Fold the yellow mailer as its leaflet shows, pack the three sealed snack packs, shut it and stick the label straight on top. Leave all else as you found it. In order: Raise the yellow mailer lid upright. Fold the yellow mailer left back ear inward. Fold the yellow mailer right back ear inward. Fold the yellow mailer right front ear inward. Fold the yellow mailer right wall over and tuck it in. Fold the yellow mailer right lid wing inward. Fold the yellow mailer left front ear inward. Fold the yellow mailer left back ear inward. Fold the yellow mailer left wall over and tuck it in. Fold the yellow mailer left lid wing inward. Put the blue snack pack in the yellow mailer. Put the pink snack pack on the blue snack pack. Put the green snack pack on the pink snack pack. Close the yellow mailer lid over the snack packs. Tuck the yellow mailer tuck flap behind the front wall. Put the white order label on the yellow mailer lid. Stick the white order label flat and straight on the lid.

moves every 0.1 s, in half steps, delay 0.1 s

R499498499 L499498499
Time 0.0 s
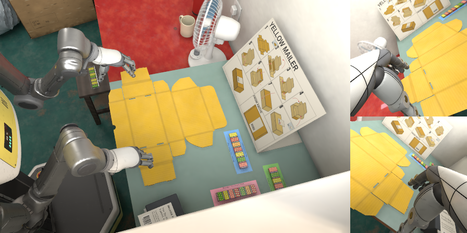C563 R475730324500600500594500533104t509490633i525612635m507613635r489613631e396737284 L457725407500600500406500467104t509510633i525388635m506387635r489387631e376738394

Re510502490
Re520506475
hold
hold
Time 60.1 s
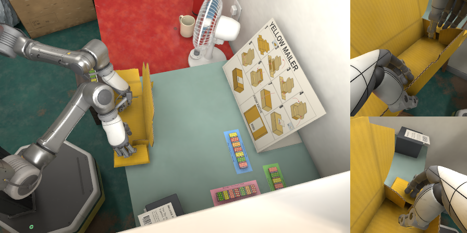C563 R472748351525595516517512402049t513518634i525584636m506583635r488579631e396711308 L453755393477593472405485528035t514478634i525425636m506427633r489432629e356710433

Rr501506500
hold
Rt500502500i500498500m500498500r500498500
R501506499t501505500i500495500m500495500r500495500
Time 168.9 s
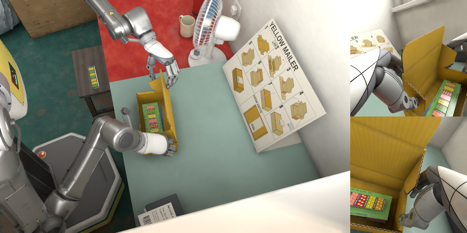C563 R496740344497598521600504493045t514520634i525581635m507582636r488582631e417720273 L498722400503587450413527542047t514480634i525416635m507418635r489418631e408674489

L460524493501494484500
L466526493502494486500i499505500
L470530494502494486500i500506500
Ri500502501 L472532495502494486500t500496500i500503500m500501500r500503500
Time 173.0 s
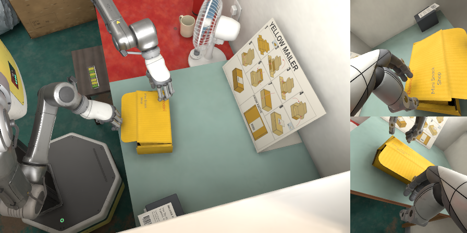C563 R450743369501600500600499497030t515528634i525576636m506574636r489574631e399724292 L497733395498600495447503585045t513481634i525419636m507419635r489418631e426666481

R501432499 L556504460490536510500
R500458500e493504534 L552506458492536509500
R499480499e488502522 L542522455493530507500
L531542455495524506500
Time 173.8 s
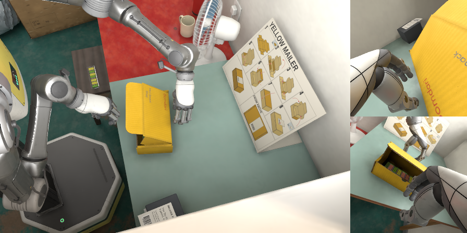C563 R450730368499600500600500501030t515528634i525574636m506573635r489574631e398725299 L514746379484598488482509598045t513481634i525419636m507419635r489418631e446669446

L490502502
hold
hold
hold
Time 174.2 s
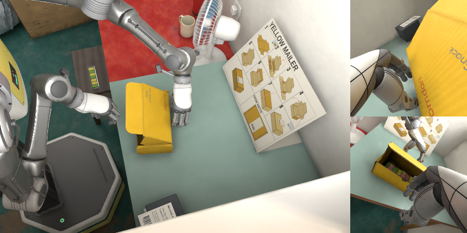C563 R449730368500600500600500501030t515528634i525574636m506573635r489574631e398725299 L512748378485598489482508598045t513481634i525419636m507419635r489418631e446671446

R519478504e494502533
R537460504e501504555 L494496500
R533468503e513504542 L493498502
R520488502e515502516
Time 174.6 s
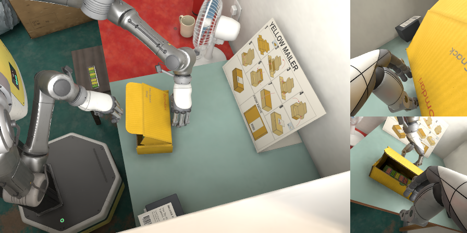C563 R455725369499600500600501501030t515528634i525574636m506573635r489574631e399725306 L512748378485598489482508598045t513481634i525419636m507419635r489418631e445671447

R511502500e510502501 L496498499
R507512498e504502493
R506516500m500502501 Li500499500
R506520500m500504501 L497498500499500501500i501499500
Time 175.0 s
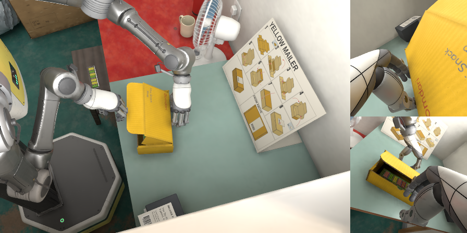C563 R457725369500600500600500501028t515528634i525574636m506571634r489574631e400725306 L511748378485598489481508598045t513481634i524419636m507419635r489418631e445671447

R510534501500498497500m500505502
R516548501500498492500m501506502e507498457
R524554501501500487500m501507502e525500447 L494498497i502500500
R530550500502500486500m501507501e529500454
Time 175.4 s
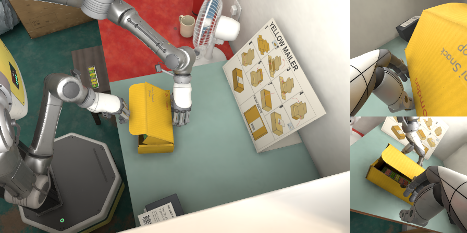C563 R459732369503600500600497502028t515528634i525574636m506570635r489574631e400725300 L512748378485598488481509598046t513481634i524418636m507419635r489418631e445671447

R537534501502500486500m501507501e527500468 Lt500499500i503500500
R540518501502500486500m500506501e528498482
R538512503501500487500 Li502499500
R534514502501500487500m500504500
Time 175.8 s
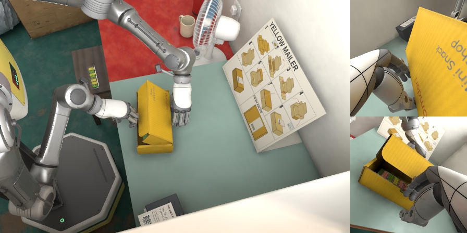C563 R467739370514599501599486501030t515528634i525574636m507575636r489574631e405725293 L512748378484598488481509598045t514480634i525419636m507419635r489418631e445671447

R524518501502500480500m500503500
R514524499502500469500e493494469
R503530500501500463500m500501500e486492465
R494530500504498466500e492492468
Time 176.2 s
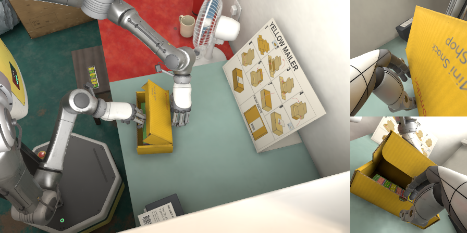C563 R474743370530595501595470501031t515528634i525574636m507577636r489574631e407724289 L512748378484598488481509598045t514480634i526418635m507419635r489418631e445671447

R494520500503498479500m500499500 Li500500499
hold
Rm500499500
Rm500499499
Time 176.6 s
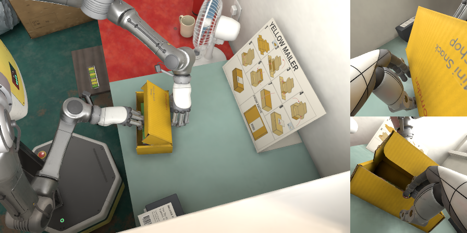C563 R474747370546589503589454501031t515528634i525574636m507576636r489574631e406723284 L511748378484598488481509598045t514480634i525418635m507419635r489418631e445671447

Rm499499499 Li500500501
Rm499499500 L497490500
Rm500499500 L499450499501500499500
R497500500500500503500 L499410499506500497500e513444539
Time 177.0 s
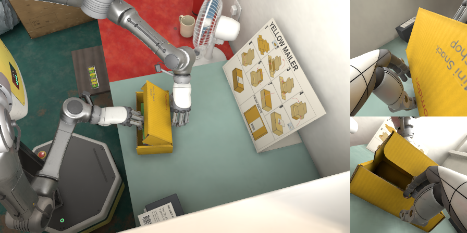C563 R474747370545589503589454501030t515528634i525574636m506574635r489574631e406723284 L511746378484598488481508598045t514480634i525418636m507419635r489418631e445671447

L476394497514502494500e513418556
R497498500500500503500 L447402492525504491500
R497498500499500504500 L432422491526504489500
R497498500 L432444491521502492500
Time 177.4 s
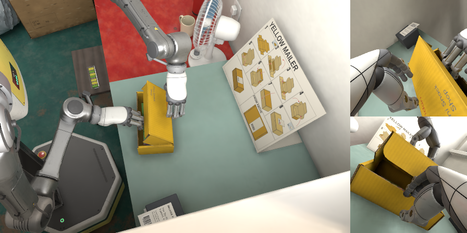C563 R474747370544590503590456501030t515528634i525574636m506573635r489575631e405723284 L505726377490600502483496598045t514480634i525418636m507419635r489418631e447655459

R497498500500500503500 L450472495511502497500
Rr500498500 L469498498
Rm500500501 L476512499
L474518498
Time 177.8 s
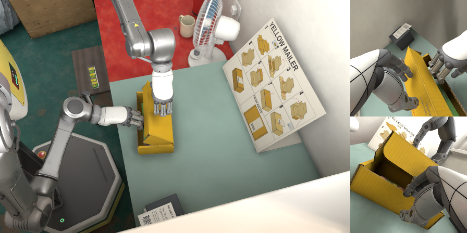C563 R474747370543590503590457501030t515528634i525574636m507573635r489575632e405723285 L496721377493599510483489598045t514480634i525418636m507419635r489418631e447646464

R497502500500500489500r500498499 L472522498
R494504500502500477500r500498499 L473522500
R494506500503500470500m500503500 L476524499
R496504499502500469500 L479524499i500501500
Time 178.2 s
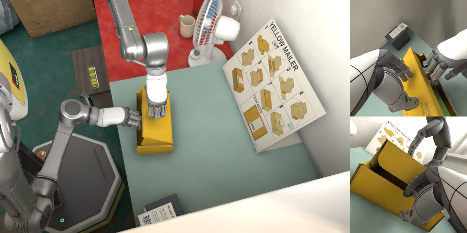C563 R473748370555583504584445500029t515528634i525574636m506571635r489574631e405723283 L490726376493599509483490598045t514480634i525418636m507419635r489418631e444650466

R496494499501500476500m500504500 L483520498
R493484499501500484500 L487516499
R484478499m500506501 L489516500
R474474498500500503500 L489516500
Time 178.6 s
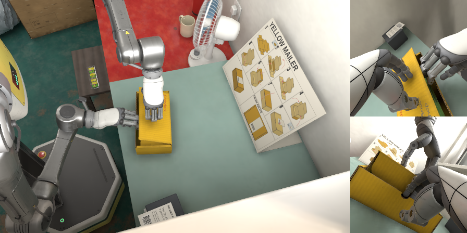C563 R473746370565576504576435500028t515528634i525574636m506571635r489574631e406723282 L488729376493599509483490598045t514480634i524419635m507419635r489418631e443653466

R462466494499502518500m500506501r500499500e469496501 L489518500
R454458488500504533500r500501501e455496507 L489522500
R463456482501506537500m500502500 L490524499
R475456477503510538500m500498499r500501500 L490524499501500499500i501500500
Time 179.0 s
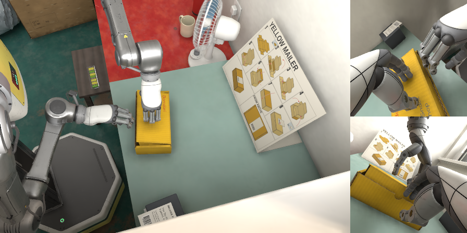C563 R464739368552585504585448498032t515528634i525574636m506577636r489574631e400722282 L486734376493599509483490598045t514480634i525419635m507419635r489418631e443655466

R485456475504512537500m500497499 L492522500
R488460475503512532500 L494522500i501499500e501508493
R492474482501508520500 L497518500
R495490493499504507500m500499500 L497512500i500499500
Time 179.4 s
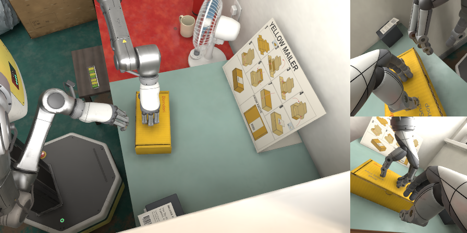C563 R461731363529596503595471490030t515528634i525574636m506574635r489574631e390722288 L485739376493599510483489598045t514480634i525419635m507419635r489418631e442658466

R499498499499502501500 Lm499499501
L497500500
L497490500
L497476500
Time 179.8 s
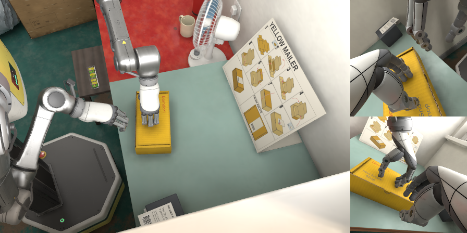C563 R460731362527596502596473489030t515528634i525574636m506574635r489574631e389722290 L485739376493599509483490598045t514480634i525418635m506419635r489418631e442658465

L499448499
L497430500
L497448500
hold
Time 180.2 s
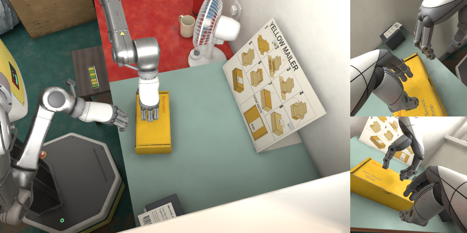C563 R460731362527596502596473489030t515528634i525574636m506574635r489574631e389722290 L485729376494599510483489598046t514480634i525418635m506418636r489418631e442653468

hold
hold
hold
R499498499
R505498491501504496500
